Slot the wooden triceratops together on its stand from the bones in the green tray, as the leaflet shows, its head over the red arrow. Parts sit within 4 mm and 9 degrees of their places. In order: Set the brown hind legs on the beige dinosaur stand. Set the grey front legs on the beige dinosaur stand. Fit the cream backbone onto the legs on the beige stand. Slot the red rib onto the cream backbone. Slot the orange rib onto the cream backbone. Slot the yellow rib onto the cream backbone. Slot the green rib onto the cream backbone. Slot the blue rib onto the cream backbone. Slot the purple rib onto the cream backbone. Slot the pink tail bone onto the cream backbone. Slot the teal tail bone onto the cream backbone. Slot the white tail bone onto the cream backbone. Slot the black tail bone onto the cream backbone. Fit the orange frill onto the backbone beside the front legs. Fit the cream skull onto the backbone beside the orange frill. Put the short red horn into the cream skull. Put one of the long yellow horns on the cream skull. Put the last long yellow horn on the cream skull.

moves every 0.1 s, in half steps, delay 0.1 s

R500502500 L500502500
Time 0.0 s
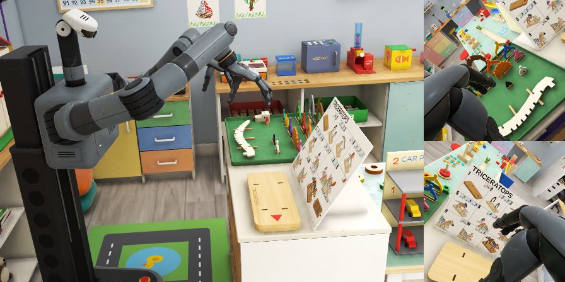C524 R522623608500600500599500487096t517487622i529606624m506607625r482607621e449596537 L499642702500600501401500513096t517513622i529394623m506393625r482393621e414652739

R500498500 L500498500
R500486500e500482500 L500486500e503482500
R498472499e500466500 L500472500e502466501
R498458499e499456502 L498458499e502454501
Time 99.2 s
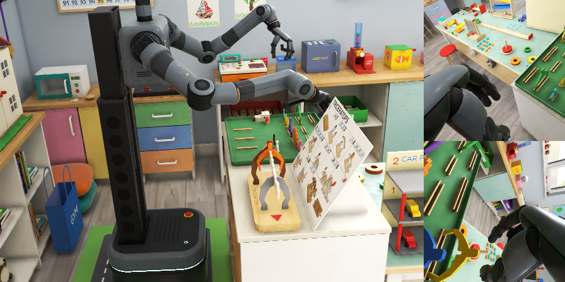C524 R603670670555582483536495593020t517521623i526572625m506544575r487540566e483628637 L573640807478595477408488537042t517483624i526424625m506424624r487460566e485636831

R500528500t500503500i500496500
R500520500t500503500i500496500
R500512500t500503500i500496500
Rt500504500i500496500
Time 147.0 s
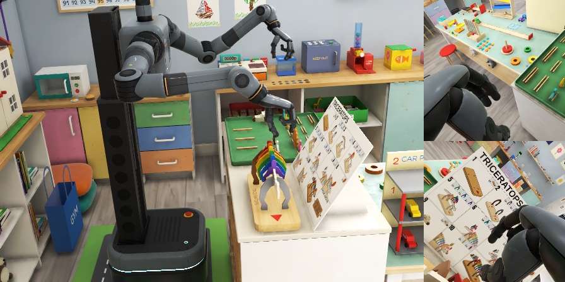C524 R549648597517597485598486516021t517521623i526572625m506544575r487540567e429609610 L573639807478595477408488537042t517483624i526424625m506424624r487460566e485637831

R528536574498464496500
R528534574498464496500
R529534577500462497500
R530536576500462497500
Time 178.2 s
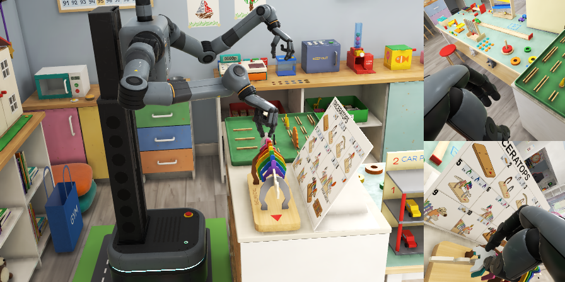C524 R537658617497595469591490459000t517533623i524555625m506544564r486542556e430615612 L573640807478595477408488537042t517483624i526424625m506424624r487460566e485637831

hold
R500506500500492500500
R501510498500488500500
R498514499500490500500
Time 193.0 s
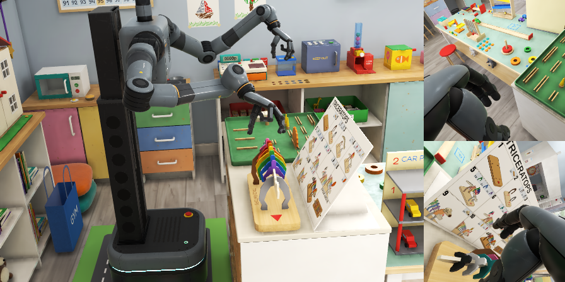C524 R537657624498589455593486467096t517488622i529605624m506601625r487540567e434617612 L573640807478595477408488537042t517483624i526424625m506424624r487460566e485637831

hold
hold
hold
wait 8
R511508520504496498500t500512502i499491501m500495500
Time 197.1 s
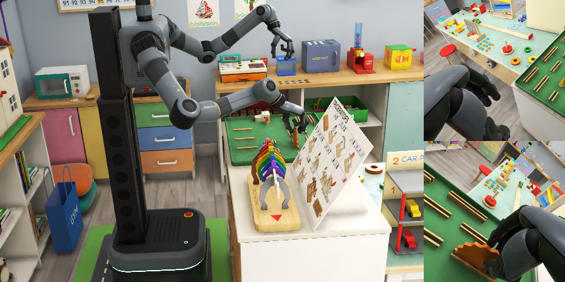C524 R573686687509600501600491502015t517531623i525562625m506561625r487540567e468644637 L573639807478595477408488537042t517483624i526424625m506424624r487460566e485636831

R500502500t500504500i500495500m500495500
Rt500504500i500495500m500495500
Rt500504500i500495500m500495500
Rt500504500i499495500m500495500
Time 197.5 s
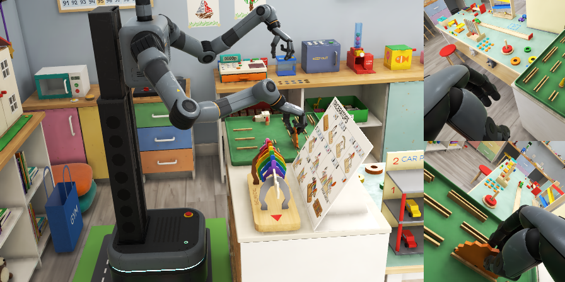C524 R573686687509600501600491502005t517535624i524556625m506555625r487540567e468644637 L573640807478595477408488537042t517483624i526424625m506424624r487460566e485636831

Rt500505498i500498499m500497498
R500500500t502516494i499493497m500493495r500500497
R500490500t503527488i499489494m500488492
R500476500t504528487i499487494m500487492r500500497
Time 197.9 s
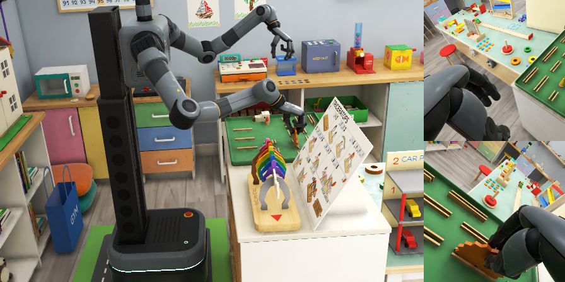C524 R573686687509600501600491502002t517536623i524554624m506554625r487540566e468644637 L573640807478595477408488537042t517483624i526424625m506424624r487460566e485636831

R500464500i499486494m500486493r500500497
R500456500r500500497
R500458500t504526488r500500497
R500466500r500500497
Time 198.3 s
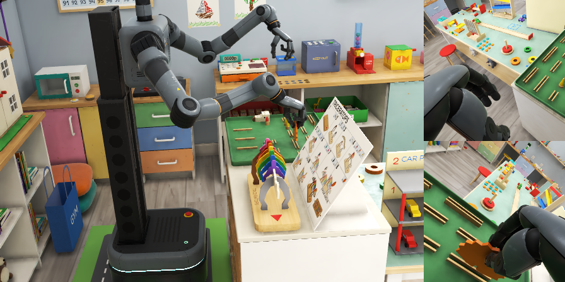C524 R573677687509600501600491502000t517538623i524555624m506554624r487540562e469642636 L573640807478595477408488537042t517483624i526424625m506424624r487460566e485636831

R500482500
R500494500r500501497
hold
hold
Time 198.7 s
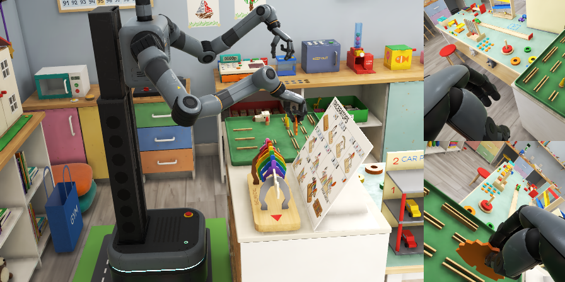C524 R573673687509600501600491502000t517538623i524555624m506553624r487541559e470641636 L573640807478595477408488537042t517483624i526424625m506424624r487460566e485636831

R497478495500502500500r500501499
R494454482500506500500
R486446451500516500500
R477454422500526500500
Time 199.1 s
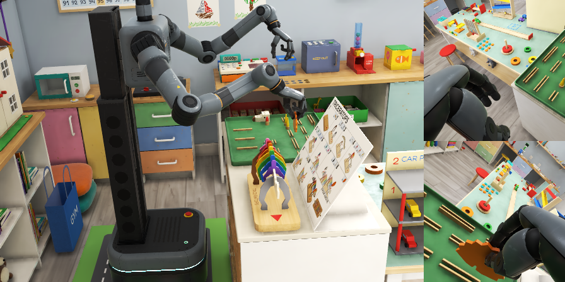C524 R572667685509600500600491499000t517538623i524555624m506553624r487542557e469638633 L573640807478595477408488537042t517483624i526424625m506424624r487460566e485636831

R473464406500530500500e464478462
R472468400500532500500e462476462
R471470399497534500500e463476466
R471472399497534500500
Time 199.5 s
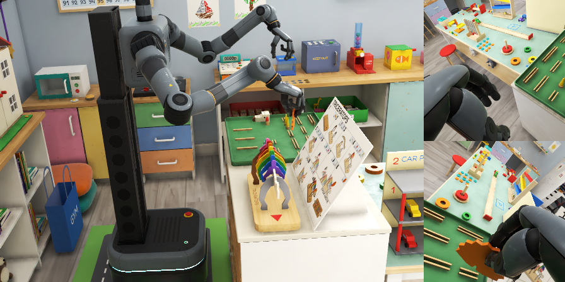C524 R567658664510600498597490476000t517538623i524555624m506553624r487542557e460634625 L573639807478595477408488537042t517483624i526424625m506424624r487460566e485636831

R472472400500534500500
R472470400500534500500
R471470402499534502500
R471470399499534502500
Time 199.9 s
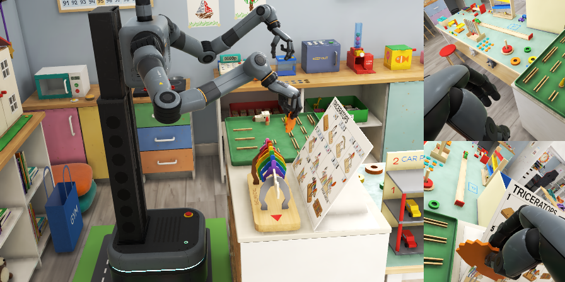C524 R561652642509600496588490453000t517538623i524555624m506553624r487542557e453631620 L573639807478595477408488537042t517483624i526424625m506424624r487460566e485636831

R471472399497534500500e474474481
R472472400497534500500
R472470400500534500500
R472470400500532500500
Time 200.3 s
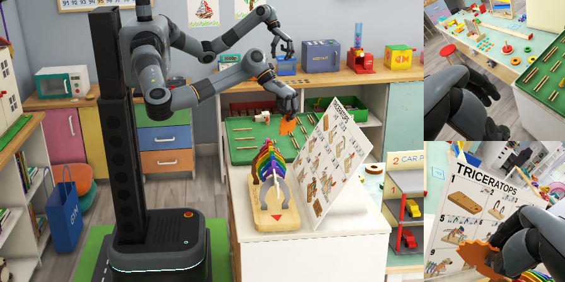C524 R555645620508599493573490432000t517538623i524555624m506553624r487542557e448626617 L573640807478595477408488537042t517483624i526424625m506424624r487460566e485637831

R472472400497532500500
R472470400497534500500
R472470400500534500500e498474490
R471470402500534500500
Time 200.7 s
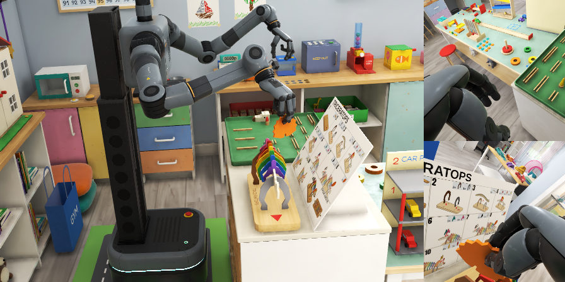C524 R549638598506599492554490416000t517538623i524555624m506553624r487542557e446623615 L573640807478595477408488537042t517483624i526424625m506424624r487460566e485636831

R470470400497534500500
R472470400497534500500
R472470400497532500500
R473474403498532499500
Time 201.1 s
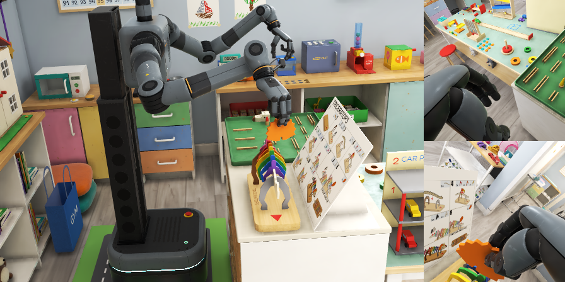C524 R543632577504599490531490406000t517538623i524555624m506553624r487542557e448618614 L573639807478595477408488537042t517483624i526424625m506424624r487460566e485636831

R474488407498532499500e517472496
R476506414499528502500
R482534438499520502500
R488558461498514499500
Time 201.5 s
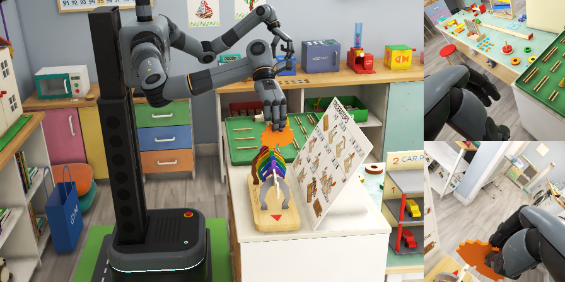C524 R537630557501599490510490401000t517538623i524555624m506553624r487542557e451614614 L573640807478595477408488537042t517483624i526424625m506424624r487460566e485637831

R494572482
R498570493
R500562500
R502552501
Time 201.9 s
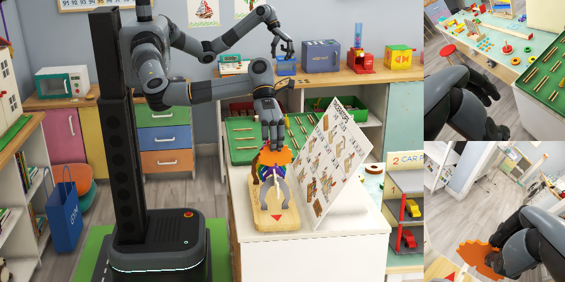C524 R536643554501599490506490401000t517538623i524555624m506553624r487542557e450619615 L573640807478595477408488537042t517483624i526424625m506424624r487460566e485637831

R502532501
hold
hold
hold
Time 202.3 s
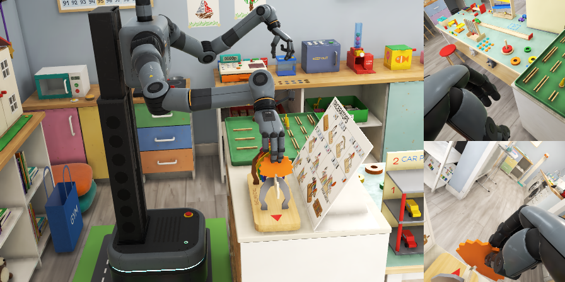C524 R536650554501599489506489401000t517538623i524555624m506553624r487542557e450622615 L573640807478595477408488537042t517483624i526424625m506424624r487460566e485637831

hold
R497506500
R497512500498498499500
R500514500
R500516500
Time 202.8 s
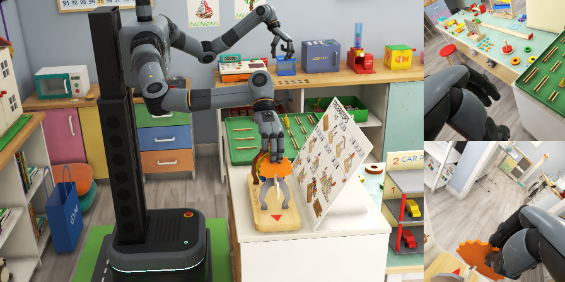C524 R536651554502599489507488401000t517538623i524555624m506553624r487542557e449622615 L573640807478595477408488537042t517483624i526424625m506424624r487460566e485637831

R500520500e498498499
R499524502
R500524500
R502524501
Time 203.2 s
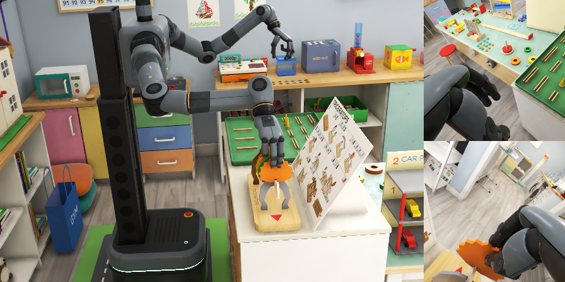C524 R536655554502599489507488401000t517538623i524555624m506553624r487542557e448623616 L573640807478595477408488537042t517483624i526424625m506424624r487460566e485636831

R502514501
hold
hold
Rt502519492i499488495m500490494
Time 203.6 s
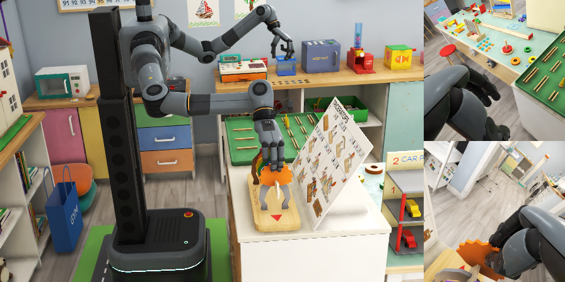C524 R536657554502599489507488401000t517538623i524555624m506553624r487542557e448624616 L573640807478595477408488537042t517483624i526424625m506424624r487460566e485636831

Rt501507498i500496498m500496498
Rt500499500i500501500m500501500
Rt500499500i500502500
Rt500499500i500502500m500502500
Rt500498500i500502500m500502500
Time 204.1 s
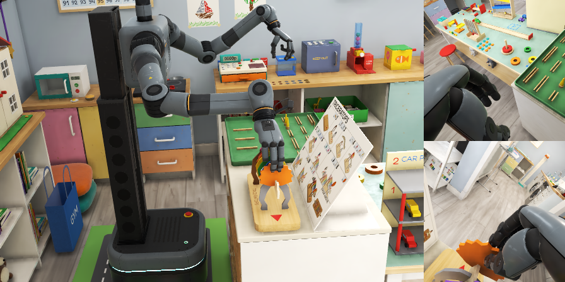C524 R536657554502599489507488401004t517535623i524557625m506555625r487542557e448624616 L573640807478595477408488537042t517483624i526424625m506424624r487460566e485636831

Rt500495500i501506500m500507500r500499501
Rt500494500m500507500r500499505
Rt500496500
Rt500499500r500499506
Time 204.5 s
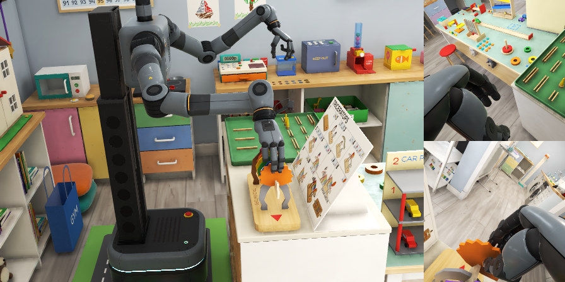C524 R536657554502599489507488401016t517530623i525562625m506562625r487541561e448624616 L573640807478595477408488537042t517483624i526424625m506424624r487460566e485636831

Rr500499505
Rr500499504
hold
Rt500500501r500500501
hold
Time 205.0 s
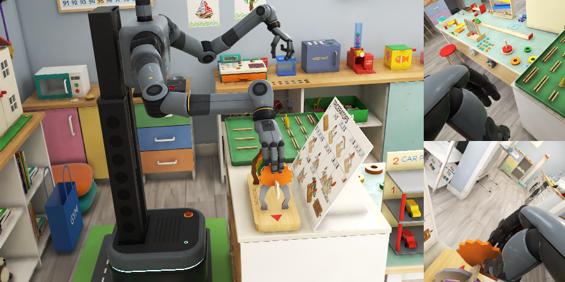C524 R536657554502599489507488401016t517530623i525563625m506563625r487540566e448624616 L573640807478595477408488537042t517483624i526424625m506424624r487460566e485636831

R498498499t500497500i500504500m500504500
R498476499t500491500i501509500m500509500
R500448503t500486500i501514500m500514500
R502420513500494500500t500483500i502517500m500517500
R501408527502488501500t500482500i502518500m500518500
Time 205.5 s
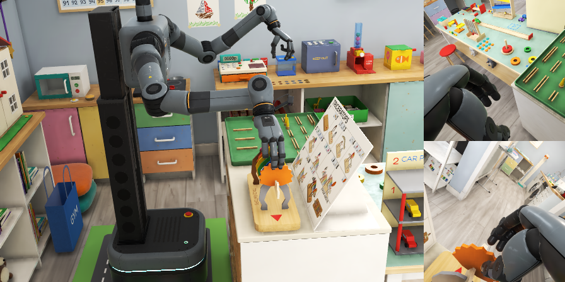C524 R536652554502599489507488401032t517523624i526571625m506571625r487540566e448622615 L573639807478595477408488537042t517483624i526424625m506424624r487460566e485636831

R503430555502478501500t500486500i501514500m500514500e475476489
R505464580502466501500
R506494592500460503500
R506512592502460501500
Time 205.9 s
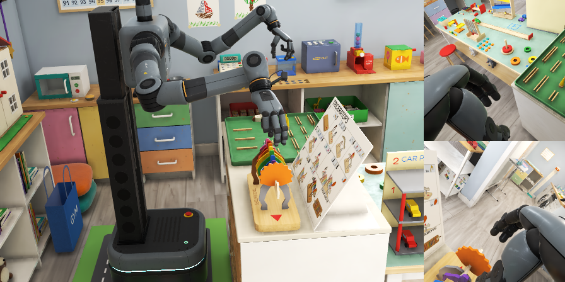C524 R537637565504599489523489403068t517505624i527589625m506589625r487540566e444618613 L573640807478595477408488537042t517483624i526424625m506424624r487460566e485636831

R507524590503460503500
R508526592503460503500
R507526593502460501500e470514504
R506526595502460501500
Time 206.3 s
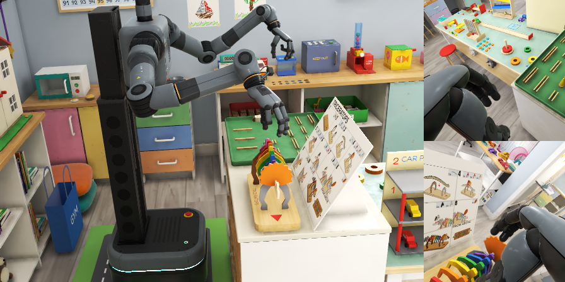C524 R538640584505599491550490414070t517504624i528590625m506590625r487540566e436623614 L573639807478595477408488537042t517483624i526424625m506424624r487460566e485636831

R506526592503460503500
R507526590503460503500
R507526590503460500500
R506526592503460500500e489506504
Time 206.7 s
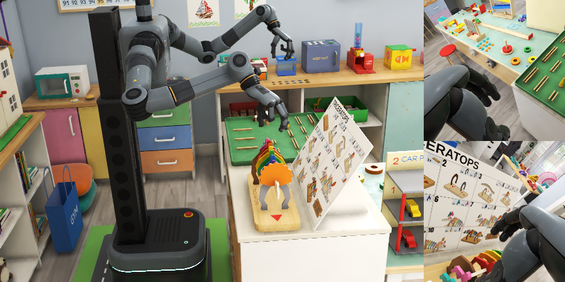C524 R540645605506600493574491433070t517504624i528590625m506590625r487540566e431626615 L573639807478595477408488537042t517483624i526424625m506424624r487460566e485636831

R506526592503460503500
R506526592503460503500
R508526592502462501500
R508526592502462501500
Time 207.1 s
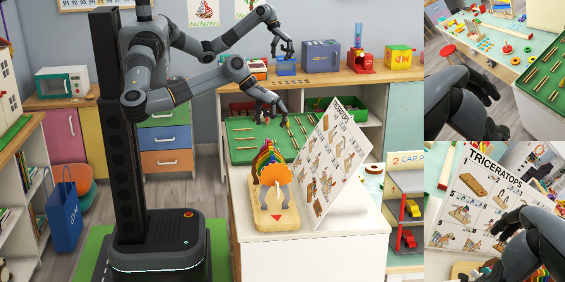C524 R541650625507600496590492458070t517504624i528590625m506590625r487540566e430628616 L573639807478595477408488537042t517483624i526424625m506424624r487460566e485636831

R508524592502460501500
R507524590502460501500
R507524590502460501500
R507524593502460501500
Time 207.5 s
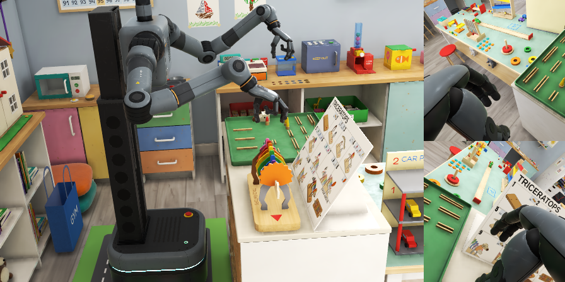C524 R543655647506600498599494490070t517504624i528590625m506590625r487540566e434629616 L573639807478595477408488537042t517483624i526424625m506424624r487460566e485636831

R507526590502460501500
R507526590502460501500
R507524593502460501500
R507524593500462500500
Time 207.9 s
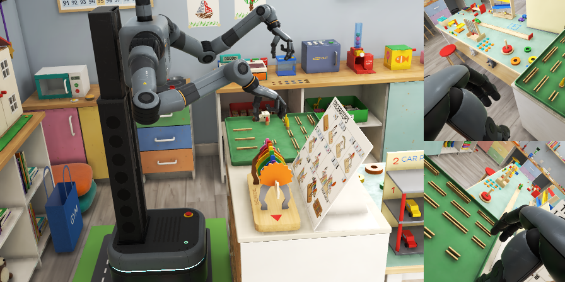C524 R544660667505600500598495520070t517504624i528590625m506590625r487540566e441631618 L573640807478595477408488537042t517483624i526424625m506424624r487460566e485636831

R508526592500462500500
R507526590502460501500
R507524590502460501500
R507524590500460500500
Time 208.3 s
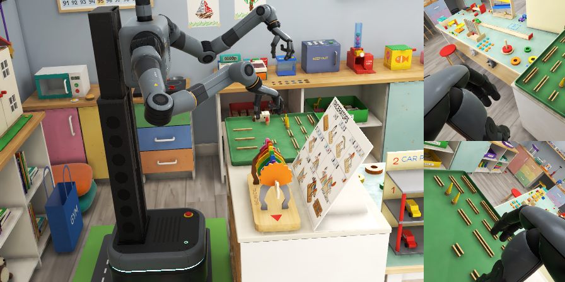C524 R545665684504600501590496544070t517504624i528590625m506590625r487540566e449633621 L573640807478595477408488537042t517483624i526424625m506424624r487460566e485636831

R507524590500460500500
R507524593499460502500
R508524592499462502500
R507526590502462501500
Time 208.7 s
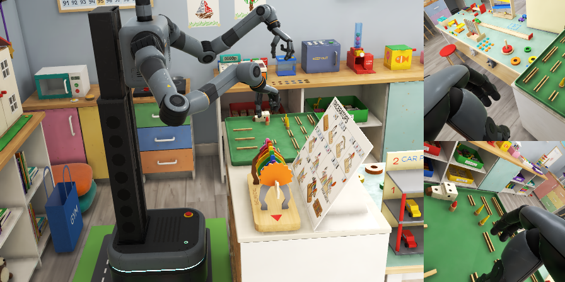C524 R546670704503600501572497569070t517504624i528590625m506590625r487540566e462637627 L573639807478595477408488537042t517483624i526424625m506424624r487460566e485636831

R506524592502460501500
R506524592500460500500
R507524593500462500500
R507524593499462502500
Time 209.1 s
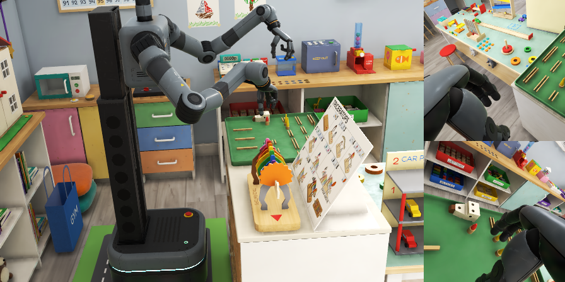C524 R548675724501600501549498587070t517504624i528590625m506590625r487540566e475639638 L573639807478595477408488537042t517483624i526424625m506424624r487460566e485636831

R508524592499460502500
R508524592500460500500
R506524592500462500500
R504522588500464500500
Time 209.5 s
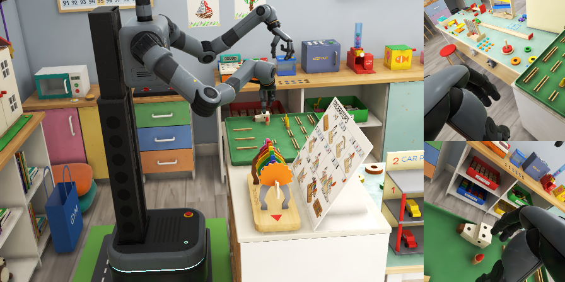C524 R549680744500600500522500598070t517504624i528590625m506590625r487540566e488639653 L573640807478595477408488537042t517483624i526424625m506424624r487460566e485636831

R505516565500472500500
R503510539500484500500
R500506516501494498500
R499502502501498498500
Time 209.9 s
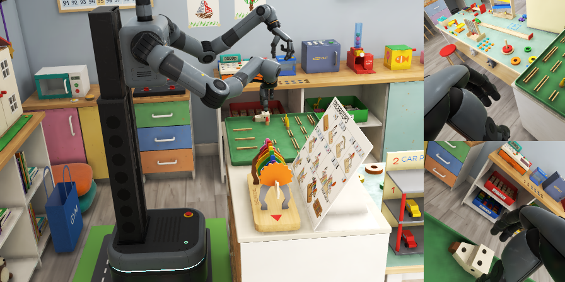C524 R550683759499600500500500600070t517504624i528590625m506590625r487540566e495637668 L573640807478595477408488537042t517483624i526424625m506424624r487460566e485636831

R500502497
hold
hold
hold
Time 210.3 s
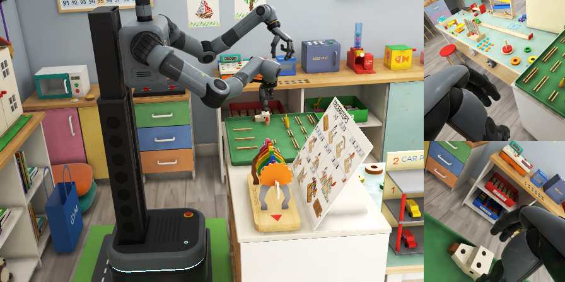C524 R550683759500600500500500600070t517504624i528590625m506590625r487540566e495637667 L573640807478595477408488537042t517483624i526424625m506424624r487460566e485636831

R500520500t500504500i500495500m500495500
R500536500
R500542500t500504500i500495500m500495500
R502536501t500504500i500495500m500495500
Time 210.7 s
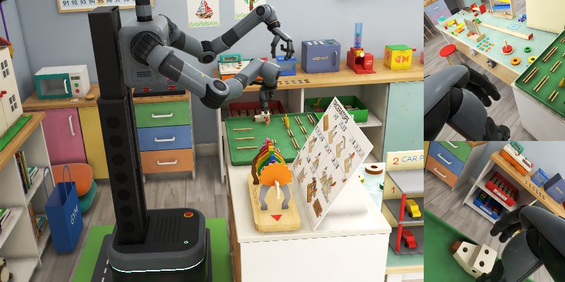C524 R550687759500600500500500600064t517506624i527587625m506587625r487540566e494638668 L573639807478595477408488537042t517483624i526424625m506424624r487460566e485636831

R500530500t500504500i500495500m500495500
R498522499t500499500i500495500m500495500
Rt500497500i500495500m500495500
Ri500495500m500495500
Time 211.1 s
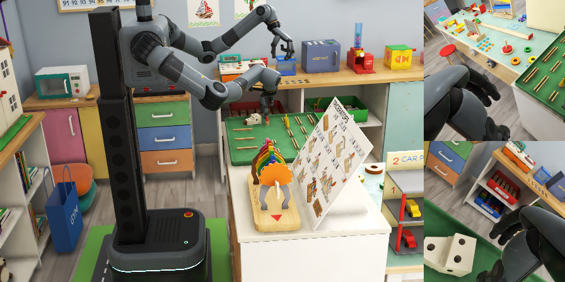C524 R550693759500600500500500600055t517509624i527580625m506581625r487540566e493640669 L573640807478595477408488537042t517483624i526424625m506424624r487460566e485636831

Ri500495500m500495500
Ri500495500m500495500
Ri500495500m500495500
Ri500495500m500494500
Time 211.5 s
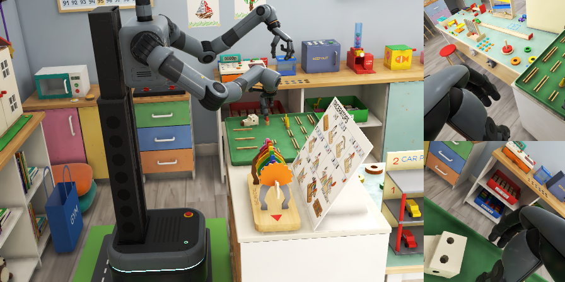C524 R550693759500600500500500600052t517506624i526574625m506574625r487540566e493640669 L573640807478595477408488537042t517483624i526424625m506424624r487460566e485636831

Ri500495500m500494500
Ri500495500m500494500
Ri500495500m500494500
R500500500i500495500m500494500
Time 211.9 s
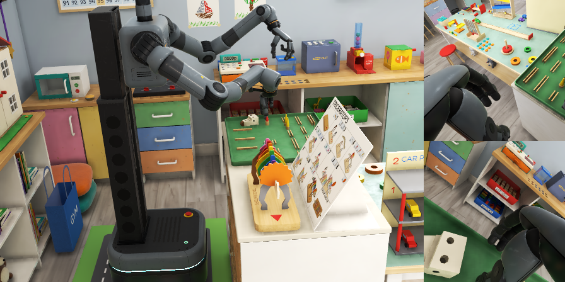C524 R550693759500600500500500600045t517506624i525568625m506567625r487540566e493640669 L573640807478595477408488537042t517483624i526424625m506424624r487460566e485636831

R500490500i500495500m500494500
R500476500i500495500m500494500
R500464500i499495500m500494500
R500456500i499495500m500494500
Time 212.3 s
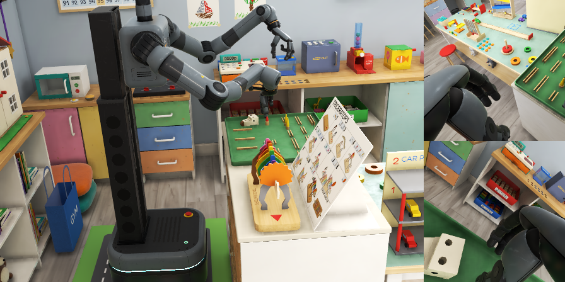C524 R550689759500600500500500600038t517506624i525562625m506560625r487540566e494639668 L573640807478595477408488537042t517483624i526424625m506424624r487460566e485636831

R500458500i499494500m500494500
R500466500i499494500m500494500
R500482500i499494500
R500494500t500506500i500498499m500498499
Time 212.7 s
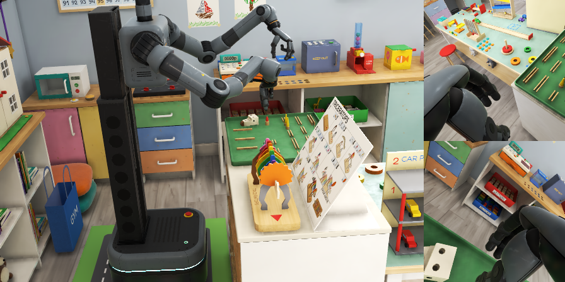C524 R550681759500600500500500600032t517506624i524556625m506553625r487540566e495636667 L573640807478595477408488537042t517483624i526424625m506424624r487460566e485636831

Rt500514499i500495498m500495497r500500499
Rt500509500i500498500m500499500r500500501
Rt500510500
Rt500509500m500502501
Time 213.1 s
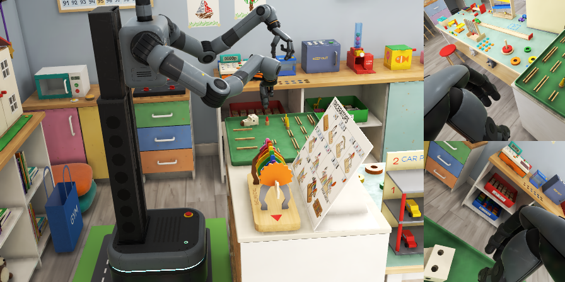C524 R550681759500600500500500600018t517516623i524552624m506549623r487540566e495636667 L573640807478595477408488537042t517483624i526424625m506424624r487460566e485636831

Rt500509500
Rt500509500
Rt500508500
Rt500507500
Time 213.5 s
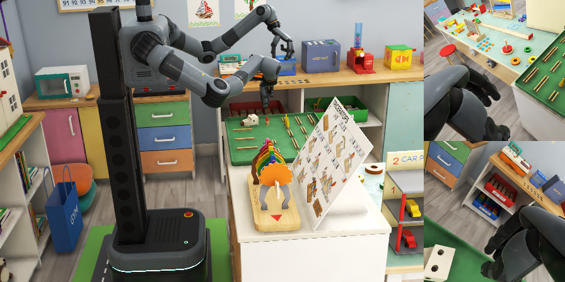C524 R550681759500600500500500600009t517526624i524552625m506551624r487540567e495636667 L573640807478595477408488537042t517483624i526424625m506424624r487460566e485636831

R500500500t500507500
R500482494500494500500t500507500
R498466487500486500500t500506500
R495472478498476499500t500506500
